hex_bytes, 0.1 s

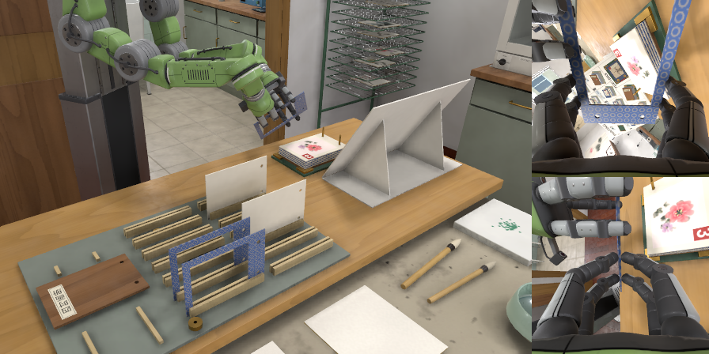R 8 504 1274, 22 72 66, 52 49 -70, 3, tips 18 -10 146, 18 9 147, -18 9 147, -18 -9 147. L 82 512 1340, 53 52 -67, 18 70 69, 119, tips 19 68 148, 18 -67 147, -18 -67 148, -18 68 148. Base. Camera 651, 1 49 87, 100 -2 0

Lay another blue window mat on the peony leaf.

7D38227877CC7D17E9E6A8007EA80080081C80080081C8008007E88008008048127DA8167E92CA800800800800800800800800800800800800800800800
